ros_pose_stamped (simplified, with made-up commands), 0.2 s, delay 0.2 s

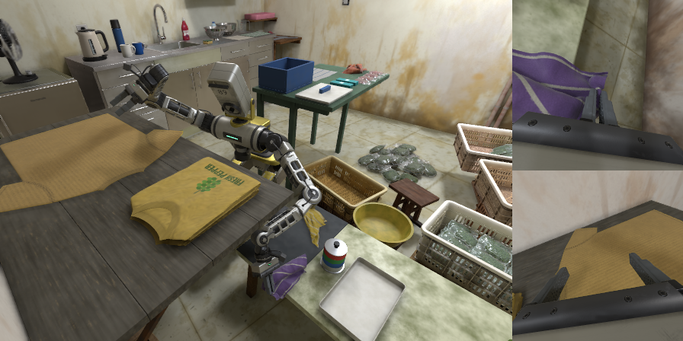R 515 -226 640, 81 -35 -46, -39 -92 1, 110. L 505 471 26, 36 46 -82, 93 -20 29, 7. Base. Camera 1018 773 1003, -68 -47 -56, -56 83 -2
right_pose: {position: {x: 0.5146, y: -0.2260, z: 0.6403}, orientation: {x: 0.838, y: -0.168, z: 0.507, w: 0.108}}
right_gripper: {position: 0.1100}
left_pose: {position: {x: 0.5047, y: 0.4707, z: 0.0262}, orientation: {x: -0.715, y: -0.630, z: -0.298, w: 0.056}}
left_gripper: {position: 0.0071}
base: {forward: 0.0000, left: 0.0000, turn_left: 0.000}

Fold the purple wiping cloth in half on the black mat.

right_pose: {position: {x: 0.5144, y: -0.2262, z: 0.6405}, orientation: {x: 0.838, y: -0.168, z: 0.507, w: 0.108}}
left_pose: {position: {x: 0.5078, y: 0.4698, z: 0.0271}, orientation: {x: -0.715, y: -0.630, z: -0.298, w: 0.057}}
left_gripper: {position: 0.0058}
